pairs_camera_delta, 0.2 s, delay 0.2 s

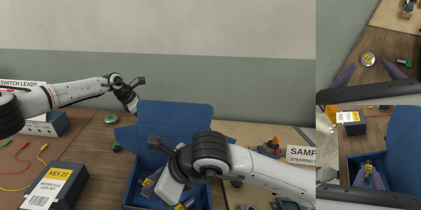R -24 234 428, -44 59 68, 46 -50 74, 24. L -23 67 678, 53 57 63, 36 51 -78, 102. Base. Camera 1324, 0 -83 -56

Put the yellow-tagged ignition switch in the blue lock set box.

R: position x=+0 y=+36 z=+23 rotation rx=-0.5 ry=+0.4 rz=+0.3 grip=+16 | L: position x=+1 y=+0 z=+0 rotation rx=+0.1 ry=-0.1 rz=+0.0
